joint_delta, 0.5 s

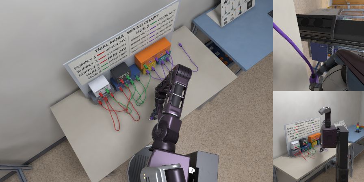R joints 45 99 -120 102 -14 56 -44, 129 -328 98, 54 53 -65, -70 71 0, 3, tips 12 28 104, 13 49 105, 5 38 52, -8 35 47, -18 35 43. Torso joints 800. Base. Camera 153 3 1322, 9 -37 -92, -98 -22 -1

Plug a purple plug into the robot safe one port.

R497506501508497501500497t501512496i502488495m500499501r500500500l500500500 B500500500
